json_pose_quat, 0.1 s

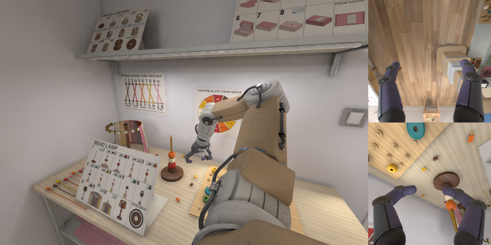R 227 -712 160, 24 -27 -93, 74 67 0, 50, tips 0 -34 131, 0 33 132. L 434 361 297, 0 0 -100, 0 -100 0, 126, tips 0 75 146, 0 -74 147. Base. Head -69 19. Camera 54 -89 593, 34 -88 -33, -93 -36 0
{"right": {"position": [0.227, -0.712, 0.160], "rotation": [0.169, 0.399, 0.898, -0.076], "gripper": 0.050, "thumb": [0.000, -0.034, 0.131], "index": [0.000, 0.033, 0.132]}, "left": {"position": [0.434, 0.361, 0.297], "rotation": [0.000, -1.000, 0.000, 0.000], "gripper": 0.126, "thumb": [0.000, 0.075, 0.146], "index": [0.000, -0.074, 0.147]}, "base": [0.000, 0.000, 0.000], "head": [-1.200, 0.330]}

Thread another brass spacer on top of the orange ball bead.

{"left": {"position": [0.433, 0.362, 0.297]}, "base": [-0.035, 0.002, 0.000], "head": [-1.200, 0.333]}
